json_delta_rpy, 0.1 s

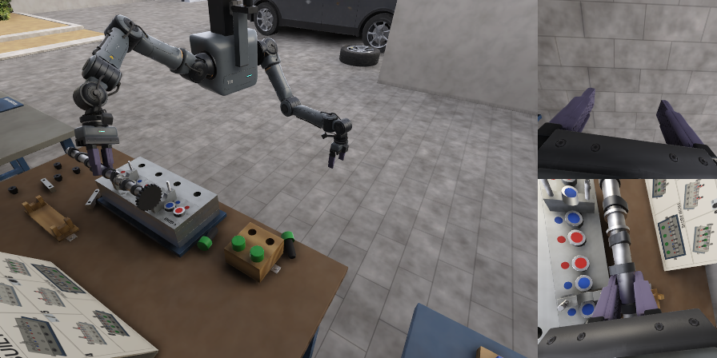R 412 -832 1043, 47 -31 -82, 14 -90 42, 24. L 613 185 667, 0 0 -100, 0 100 0, 94. Base. Camera 1196 -1005 1526, -53 59 -61, 74 67 1

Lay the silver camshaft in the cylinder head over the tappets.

{"right": {"position": {"x": 15.6, "y": 16.1, "z": 0.8}, "rotation": {"roll": 0.4, "pitch": 0.3, "yaw": -0.2}, "grip": 0.00}}
